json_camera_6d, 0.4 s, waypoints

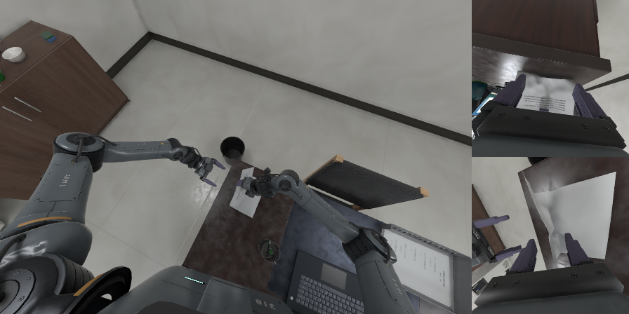R 41 148 785, -38 17 91, 82 51 25, 56. L -94 103 842, 64 54 55, 43 -84 33, 94. Base. Head 15 69. Camera 1657, 0 -36 -93
{"right": {"position": [0.041, 0.148, 0.785], "rotation": [0.428, -0.842, 0.330, 0.822, 0.514, 0.246], "gripper": 0.056}, "left": {"position": [-0.094, 0.103, 0.842], "rotation": [-0.637, -0.024, 0.770, 0.427, -0.844, 0.326], "gripper": 0.094}, "base": [0.000, 0.000, 0.000], "head": [0.260, 1.200]}

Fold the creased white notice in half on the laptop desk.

{"right": {"position": [0.050, 0.143, 0.763], "rotation": [0.426, -0.842, 0.329, 0.817, 0.515, 0.259], "gripper": 0.056}, "left": {"position": [-0.094, 0.103, 0.842], "rotation": [-0.637, -0.024, 0.770, 0.427, -0.844, 0.326], "gripper": 0.094}, "base": [0.000, 0.000, 0.000], "head": [0.262, 1.200]}
